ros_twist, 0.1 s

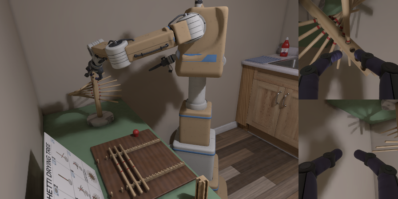R 359 -256 284, 89 11 -44, -7 99 11, 19, tips 0 -18 146, 0 17 147. L 605 122 334, 56 -53 -64, 78 9 62, 20, tips 0 18 146, 0 -18 147. Base. Camera -72 1108 654, 29 -87 -39, -95 -30 -5

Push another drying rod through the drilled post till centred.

right_twist: {linear: {x: 0.000, y: 0.000, z: 0.000}, angular: {x: 0.00, y: 0.00, z: 0.00}}
right_gripper: {position: 0.019}
right_thumb: {thumb_x: 0.000, thumb_y: 0.000, thumb_z: 0.000}
right_index: {index_x: 0.000, index_y: 0.000, index_z: 0.000}
left_twist: {linear: {x: -0.072, y: 0.161, z: 0.119}, angular: {x: 0.00, y: 0.01, z: 0.34}}
left_gripper: {position: 0.020}
left_thumb: {thumb_x: 0.000, thumb_y: 0.000, thumb_z: 0.000}
left_index: {index_x: 0.000, index_y: 0.000, index_z: 0.000}
cmd_vel: {linear: {x: 0.000, y: 0.000}, angular: {z: 0.00}}
